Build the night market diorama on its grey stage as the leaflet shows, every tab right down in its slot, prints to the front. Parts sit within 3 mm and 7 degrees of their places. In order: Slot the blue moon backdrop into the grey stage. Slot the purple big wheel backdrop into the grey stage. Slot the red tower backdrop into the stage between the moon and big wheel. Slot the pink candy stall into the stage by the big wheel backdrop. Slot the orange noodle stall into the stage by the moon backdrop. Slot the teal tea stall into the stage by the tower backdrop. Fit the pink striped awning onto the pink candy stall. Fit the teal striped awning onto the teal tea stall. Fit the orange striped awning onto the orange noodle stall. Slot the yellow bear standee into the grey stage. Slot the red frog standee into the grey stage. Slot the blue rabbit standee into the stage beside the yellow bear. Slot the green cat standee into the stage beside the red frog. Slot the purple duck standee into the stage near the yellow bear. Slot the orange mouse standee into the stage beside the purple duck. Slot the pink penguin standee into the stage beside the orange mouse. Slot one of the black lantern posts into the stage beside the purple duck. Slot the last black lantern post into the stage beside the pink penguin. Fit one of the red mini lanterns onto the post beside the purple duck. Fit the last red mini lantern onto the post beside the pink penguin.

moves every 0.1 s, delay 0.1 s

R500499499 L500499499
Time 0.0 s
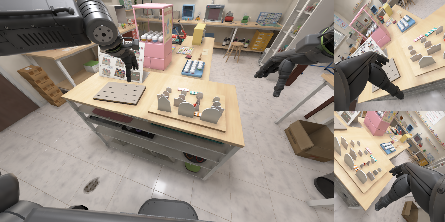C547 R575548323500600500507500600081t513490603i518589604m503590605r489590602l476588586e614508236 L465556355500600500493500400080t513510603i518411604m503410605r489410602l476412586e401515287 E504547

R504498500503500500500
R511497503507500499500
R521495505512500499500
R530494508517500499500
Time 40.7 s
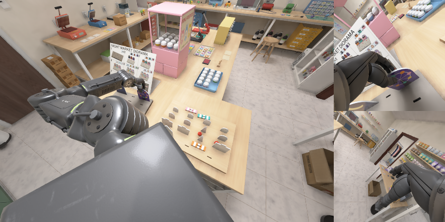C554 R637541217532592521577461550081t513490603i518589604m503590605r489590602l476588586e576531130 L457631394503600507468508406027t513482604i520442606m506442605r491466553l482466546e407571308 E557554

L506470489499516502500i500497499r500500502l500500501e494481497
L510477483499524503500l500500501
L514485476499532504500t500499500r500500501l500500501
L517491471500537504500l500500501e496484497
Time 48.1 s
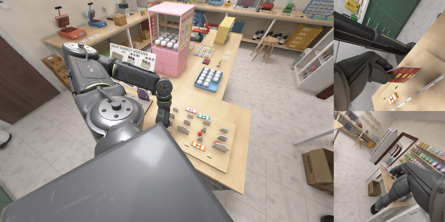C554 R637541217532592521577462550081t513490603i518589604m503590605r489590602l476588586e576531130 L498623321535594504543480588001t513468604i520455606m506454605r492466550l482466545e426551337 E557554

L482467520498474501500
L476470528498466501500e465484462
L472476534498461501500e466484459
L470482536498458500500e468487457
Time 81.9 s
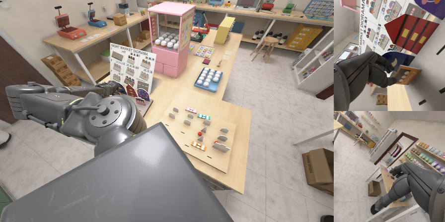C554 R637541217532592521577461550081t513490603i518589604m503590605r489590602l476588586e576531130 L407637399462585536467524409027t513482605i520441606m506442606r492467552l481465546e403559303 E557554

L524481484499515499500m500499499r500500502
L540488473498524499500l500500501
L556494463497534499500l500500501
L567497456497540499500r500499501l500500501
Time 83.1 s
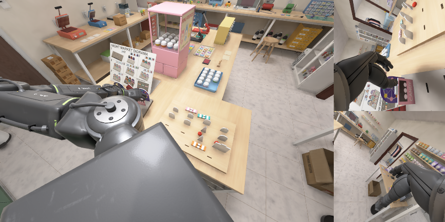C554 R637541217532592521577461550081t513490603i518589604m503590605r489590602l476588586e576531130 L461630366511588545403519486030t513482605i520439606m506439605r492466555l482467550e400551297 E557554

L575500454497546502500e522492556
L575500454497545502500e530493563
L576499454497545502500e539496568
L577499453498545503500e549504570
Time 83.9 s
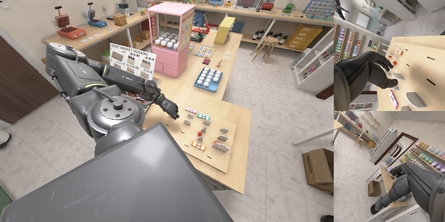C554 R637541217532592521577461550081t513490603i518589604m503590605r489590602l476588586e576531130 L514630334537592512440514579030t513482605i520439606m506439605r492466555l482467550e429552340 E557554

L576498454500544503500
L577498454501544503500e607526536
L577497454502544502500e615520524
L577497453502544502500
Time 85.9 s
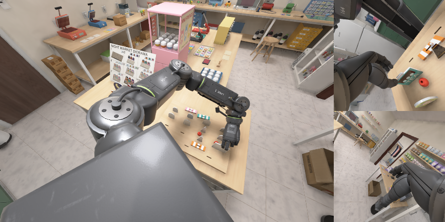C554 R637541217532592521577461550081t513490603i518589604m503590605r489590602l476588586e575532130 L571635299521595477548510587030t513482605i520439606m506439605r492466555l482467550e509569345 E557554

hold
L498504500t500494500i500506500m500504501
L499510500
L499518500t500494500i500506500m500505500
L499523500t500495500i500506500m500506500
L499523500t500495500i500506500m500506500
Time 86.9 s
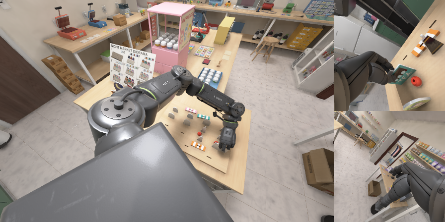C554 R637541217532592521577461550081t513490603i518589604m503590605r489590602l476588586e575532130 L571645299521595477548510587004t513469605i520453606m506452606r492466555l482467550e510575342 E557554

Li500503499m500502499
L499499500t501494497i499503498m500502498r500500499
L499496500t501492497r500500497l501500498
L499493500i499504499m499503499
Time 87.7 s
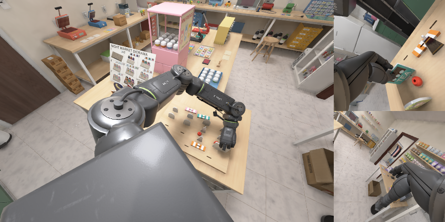C554 R637541217532592521577461550081t513490603i518589604m503590605r489590602l476588586e575532130 L571642299521595477548510587000t513468604i520455606m505454605r492466552l482467547e510572343 E557554

L499483500r500499498l500499499
L499486500
L499490500
L499494500
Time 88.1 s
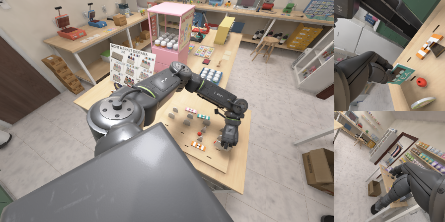C554 R637541217532592521577461550081t513490603i518589604m503590605r489590602l476588586e575532130 L571637299521595478548510587000t513468604i520455606m505454605r492465550l482466546e509570344 E557554

L499496500
hold
hold
hold
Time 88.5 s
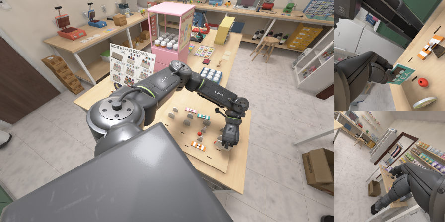C554 R637541217532592521577461550081t513490603i518589604m503590605r489590602l476588586e575532130 L571636299521595477548510587000t513468604i520455606m505454605r492465550l482466546e509570345 E557554

hold
hold
L498500501
hold
hold
L498499500
L498499500
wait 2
L497492500500499500500
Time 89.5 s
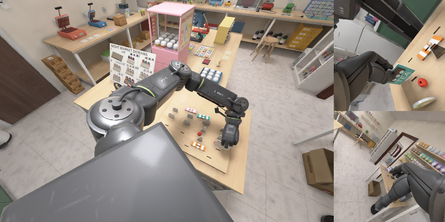C554 R637541217532592521577461550081t513490603i518589604m503590605r489590602l476588586e575532130 L571636299521595477548510587000t513468604i520455606m505454605r492465550l482466546e509570345 E557554

L495484500500497500500
L489478501500495500500
L481476502500493500500t501493498i498505498m500503499l500500499e477483514
L465478506500488500500
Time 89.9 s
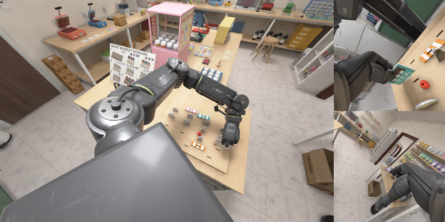C554 R637541217532592521577462550081t513490603i518589604m503590605r489590602l476588586e575532130 L568630300522595479544510589000t513468604i520455606m505454606r492465550l482466545e504566348 E557554

L448482510499482500500
L431489515499476501500
L419494518499472501500
L413496520499468501500
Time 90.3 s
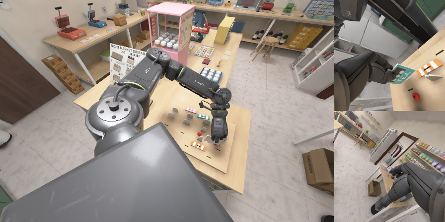C554 R637541217532592521577461550081t513490603i518589604m503590605r489590602l476588586e575532130 L550626304527595485521509597000t512468605i519456606m505454606r492465550l482466545e480561354 E557554

L411497521498466500500
L412498523498463500500
L413498526498462501500
L415498530499460501500e389474436
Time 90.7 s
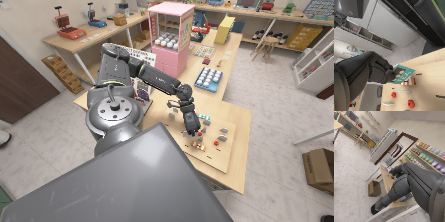C554 R637541217532592521577461550081t513490603i518589604m503590605r489590602l476588586e576532129 L526625311531595494487511599000t512468605i519456606m505454606r492465550l482466545e450557351 E557554

L417498533499458501500e401475422
L422499536499457501500
L426499537499457500500
L430500540500456500500e450484418
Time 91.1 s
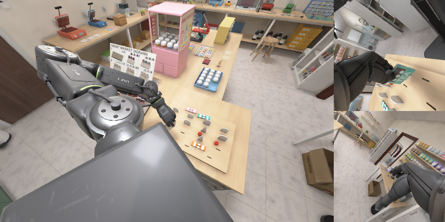C554 R637541217532592521577461550081t513490603i518589604m503590605r489590602l476588586e576531130 L498624324531595508439513579000t512468605i519456606m505454606r492465550l482466545e412548322 E557554

L434499542500456501500e463489425
L438499543500456501500e474494434
L441499544500456501500e482496444
L444500545500456500500
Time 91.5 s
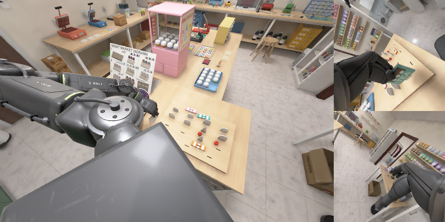C554 R637541217532592521577461550081t513490603i518589604m503590605r489590602l476588586e576531130 L477624338523595521409513541000t512468605i519456606m505454606r492465550l482466545e401545299 E557554

L447500546500456500500
L449500547500456500500
L451499548500456500500
L452499549500456500500
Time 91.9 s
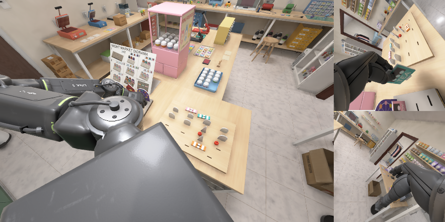C554 R637541217532592521577461550081t513490603i518589604m503590605r489590602l476588586e576531130 L460624354511595529401513493000t512468605i519456606m505454606r492465550l482466545e400543291 E557554

L454499549501456500500
L455499550501456500500
L457500551501456501500
L458503551501456501500
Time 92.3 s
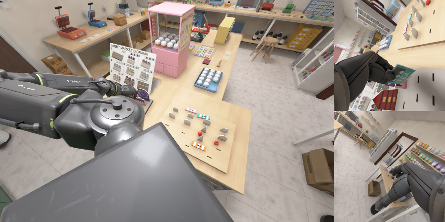C554 R637541217532592521577461550081t513490603i518589604m503590605r489590602l476588586e576531130 L446623370497595530416514447000t512468605i519456606m505454606r492465550l482466545e401537295 E557554

L460508551501456501500
L463518548501458501500e522491552
L467528543501462501500e523503554
L476534532501471501500e519512545
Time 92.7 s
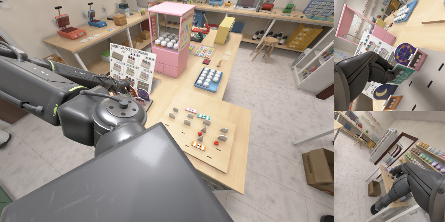C554 R637541217532592521577461550081t513490603i518589604m503590605r489590602l476588586e576531130 L433628385484595525449513415000t512468605i519456606m505454606r492465550l482466545e407533310 E557554

L485533522501479501500
L493527512501488501500
L498519505
L500511501501497501500
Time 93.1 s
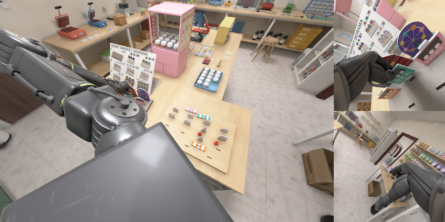C554 R637541217532592521577461550081t513490603i518589604m503590605r489590602l476588586e576531130 L429638390479595522465514407000t512468605i519456606m505454606r492465550l482466545e411539319 E557554

hold
hold
hold
hold
hold
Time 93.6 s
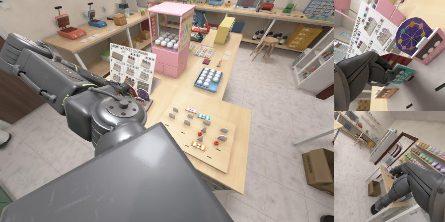C554 R637541217532592521577461550081t513490603i518589604m503590605r489590602l476588586e576531130 L429639390478595522466514407000t512468605i519456606m505454606r492465550l482466545e411540320 E557554

hold
L501500499
hold
Lt500493498i500503499m500503498
L500499499
hold
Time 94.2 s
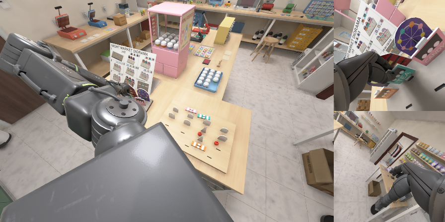C554 R637541217532592521577461550081t513490603i518589604m503590605r489590602l476588586e576531130 L429639390478595522466514407000t512468605i520456606m505455605r492465550l482466545e411540320 E557554

hold
L500501500500498502500
L501503500499497503500
L501504500499497503500
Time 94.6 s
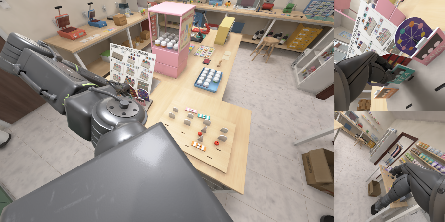C554 R637541217532592521577461550081t513490603i518589604m503590605r489590602l476588586e576531130 L429639390477595522467513406000t512468605i520456606m505454605r492465550l482466545e412540321 E557554

L501505500
L500504500
L499505500
L499505499
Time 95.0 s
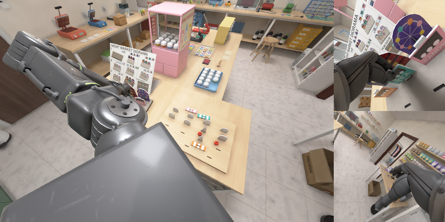C554 R637541217532592521577461550081t513490603i518589604m503590605r489590602l476588586e576531130 L429641391475594521468512406000t512468605i520456606m505454605r492465550l482466545e413540323 E557554

L500506499
L500507499t502493498i499504498m500502499
L500508500
L499507500
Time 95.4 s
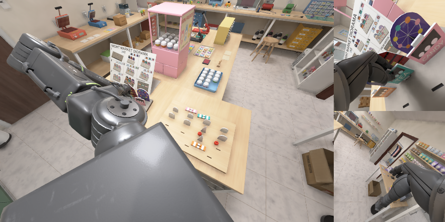C554 R637541217532592521577461550081t513490603i518589604m503590605r489590602l476588586e576531130 L429643391475594521468512406000t512468605i520456605m505454605r492465550l482466545e414542324 E557554

L499505500
hold
hold
L500501499
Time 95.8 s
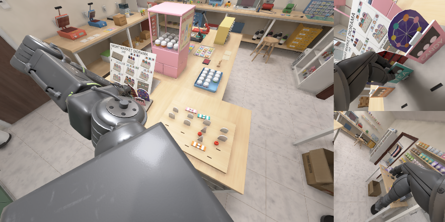C554 R637541217532592521577461550081t513490603i518589604m503590605r489590602l476588586e576531130 L429644391475594521469512406000t513467604i520457605m505454605r492465550l482466545e414543324 E557554

hold
hold
L499501500
hold
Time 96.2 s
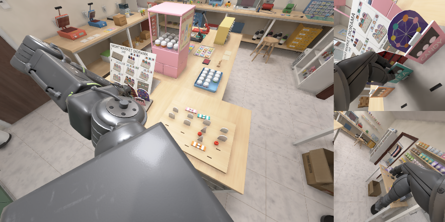C554 R637541217532592521577461550081t513490603i518589604m503590605r489590602l476588586e576531130 L429644391475594521468512406000t512468605i520456605m506454605r492465550l482466545e414543324 E557554

hold
L499498500
L499495500
L499493500
L500492500
L500494499
